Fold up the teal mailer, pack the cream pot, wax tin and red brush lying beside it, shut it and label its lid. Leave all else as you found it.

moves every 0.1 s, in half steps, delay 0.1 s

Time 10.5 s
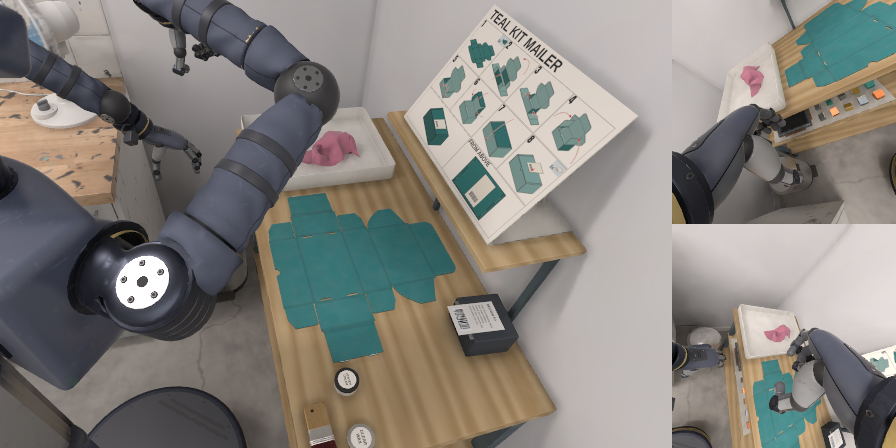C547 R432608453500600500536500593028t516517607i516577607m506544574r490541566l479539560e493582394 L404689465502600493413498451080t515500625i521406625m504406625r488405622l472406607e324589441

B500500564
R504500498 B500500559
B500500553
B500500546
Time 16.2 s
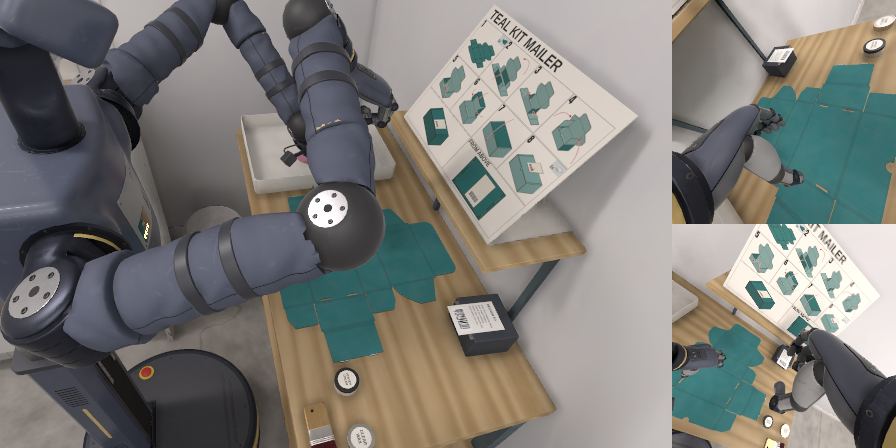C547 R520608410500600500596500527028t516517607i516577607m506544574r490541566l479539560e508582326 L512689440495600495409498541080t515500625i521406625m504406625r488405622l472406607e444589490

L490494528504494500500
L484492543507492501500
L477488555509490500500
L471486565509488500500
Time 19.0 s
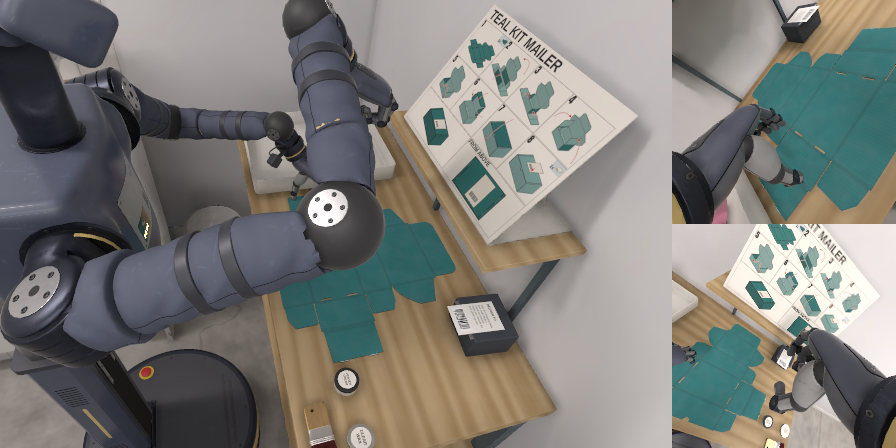C547 R520608410500600500596500527028t516517607i516577607m506544574r490541566l479539560e508582326 L503700454495600495403496523080t515500625i521406625m504406625r488405622l472406607e410670485

L531490445499522498500e551520473
L526490455499518498500e540514476
L517492464499514498500e531510481
L512492475499510498500
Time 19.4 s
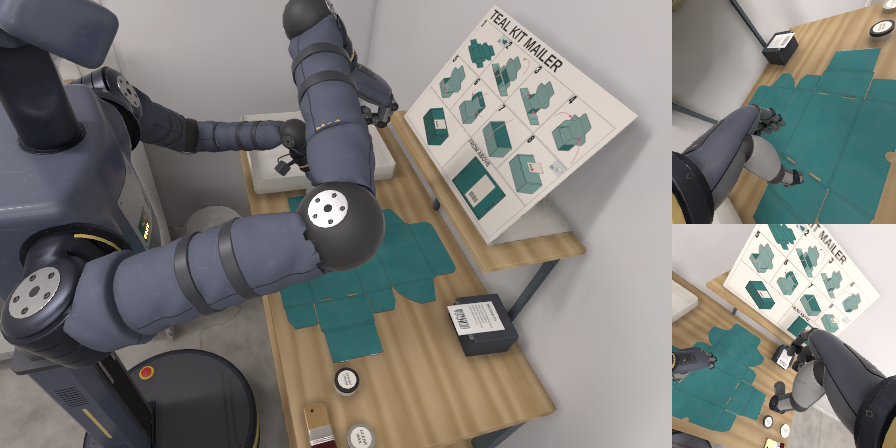C547 R520608410500600500596500527028t516517607i516577607m506544574r490541566l479539560e508582326 L509698442495600495407497538080t515500625i521406625m504406625r488405622l472406607e419673480

L507496487
hold
hold
hold
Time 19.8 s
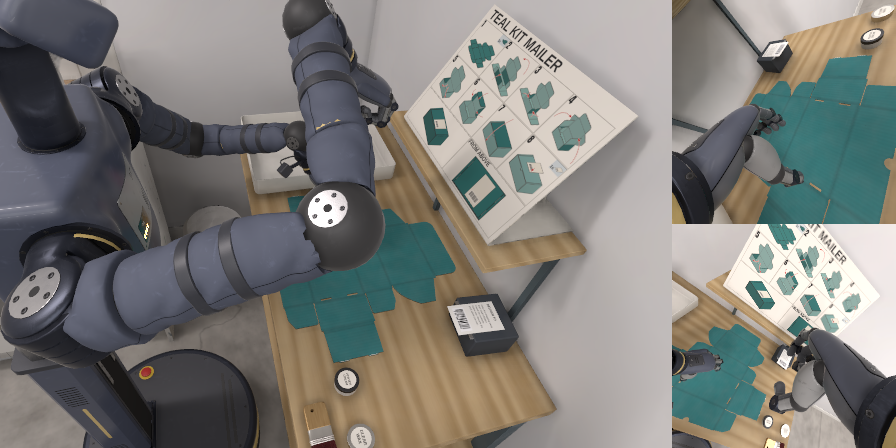C547 R520608410500600500596500527028t516517607i516577607m506544574r490541566l479539560e508582326 L511697440495600495409498541080t515500625i521406625m504406625r488405622l472406607e421673479

hold
L497500499
hold
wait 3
R496504502502498504500
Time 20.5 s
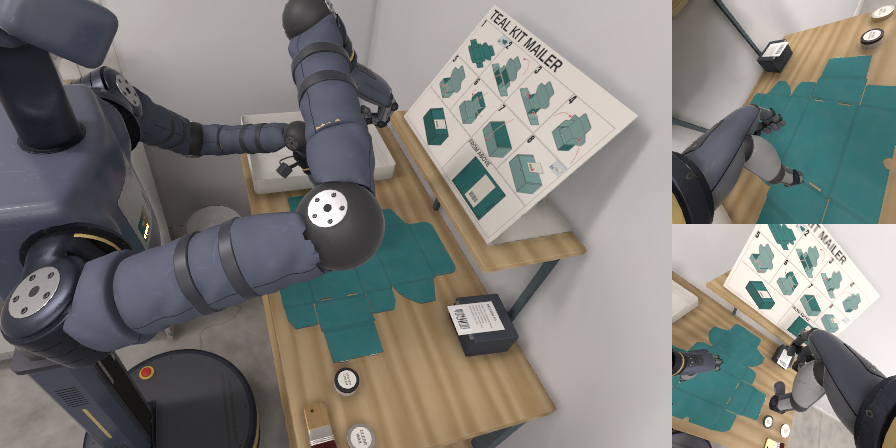C547 R520608410500600500596500527028t516517607i516577607m506544574r490541566l479539560e508582326 L510697440495600495409498541080t515500625i521406625m504406625r488405622l472406607e420673479

R490510507504496507500
R485518515508494514500e505512497
R476528522511492521500e507516496
R467534527515492528500e511524494
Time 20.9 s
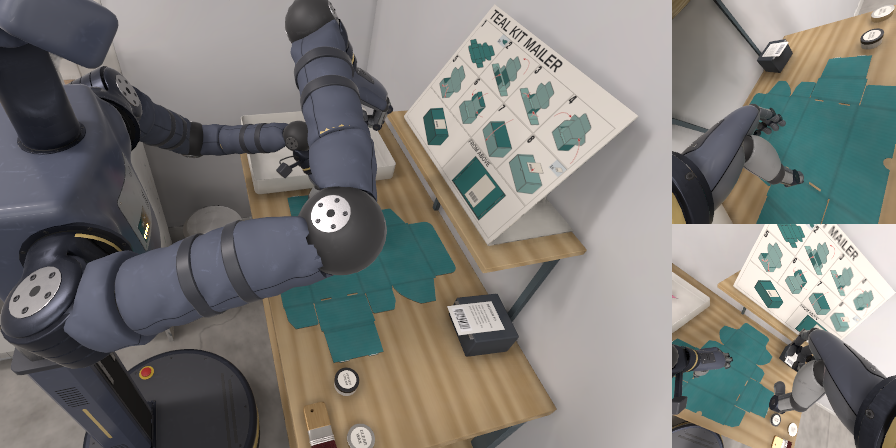C547 R516612413490599505595508531028t516517607i516577607m506544574r490541566l479539560e509584326 L510697440495600495409498541080t515500625i521406625m504406625r488405622l472406607e420673479

R458534532521490534500e512530493
R449534536524490541500e513536491
R438532538526490549500e514544492
R430524540531490558500e515550490
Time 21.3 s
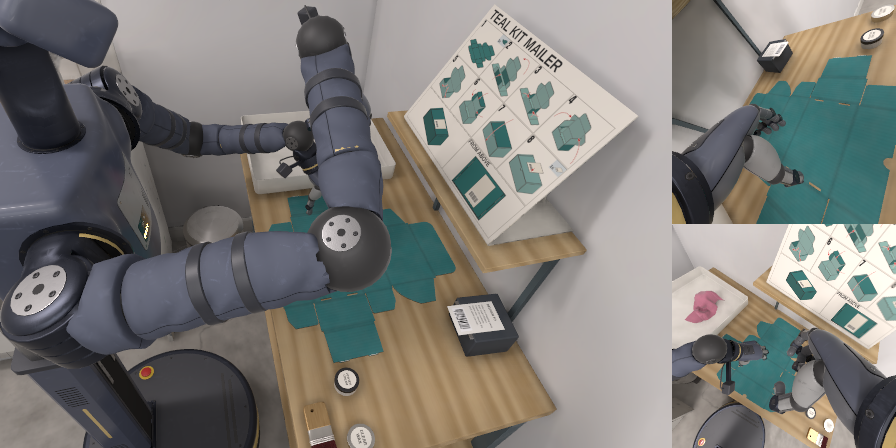C547 R506618421465592517588526540028t516517607i516577607m506544574r490541566l479539560e511589325 L510697440495600495409498541080t515500625i521406625m504406625r488405622l472406607e420673479

R424512541535494565500e514554488
R424496541537498573500e513560486
R430478538538504579500e511564487
R440460532540508587500e509570484
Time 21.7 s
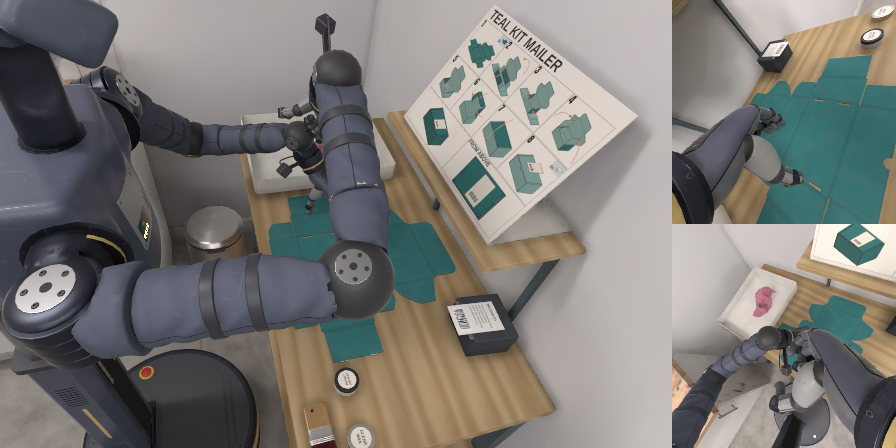C547 R488618430425557534566554553028t516517607i516577607m506544574r490541566l479539560e514601323 L510697440495600495409498541080t515500625i521406625m504406625r488405622l472406607e420673479

R453442527539512597500e506574481
R469424519536516605500e502584483
R490410507532516615500e498592483
R519404497529516621500e491596484
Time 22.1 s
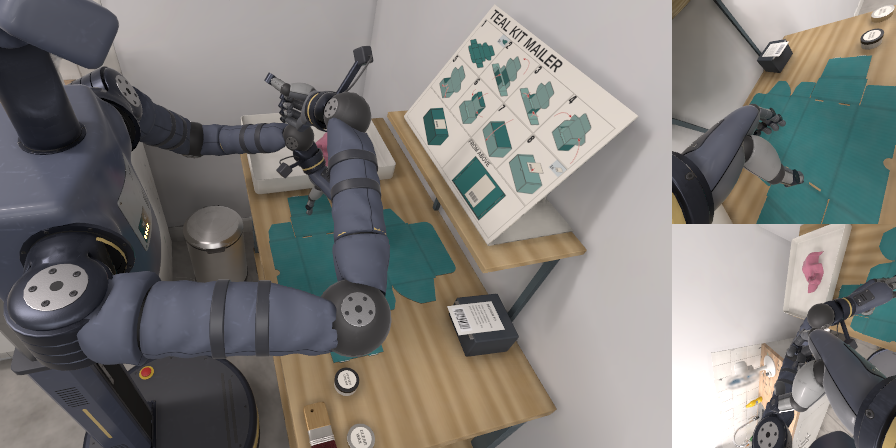C547 R478602436414484549524572565028t516517607i516577607m506544574r490541566l479539560e515616320 L510697440495600495409498541080t515500625i521406625m504406625r488405622l472406607e420674479

R554414487522516626500e485600485
R586436479517516629500e478600485
R615468473510516633500e472600481
R632504470506514633500e465598482
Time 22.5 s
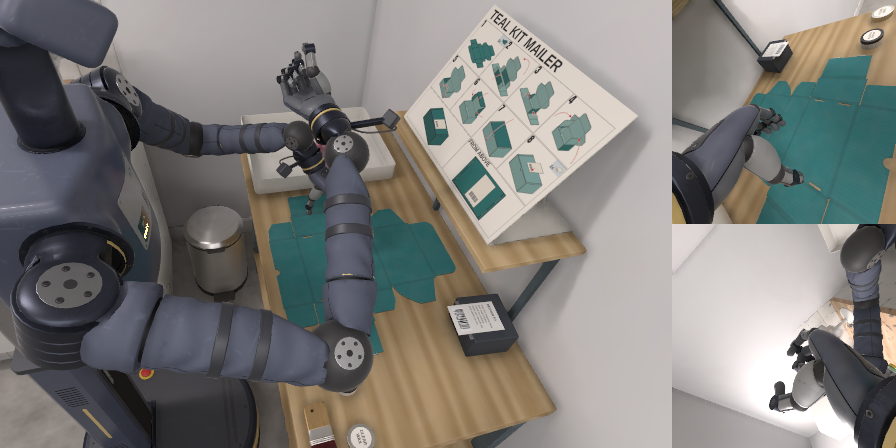C547 R498582432482415550462553576028t516517607i516577607m506544574r490541566l479539560e511641315 L510697440495600495409498541080t515500625i521406625m504406625r488405622l472406607e420673479

R635544468501512633500e459596483
R628584468496510632500
R610620468492506629500
R585646468490504626500e443582478
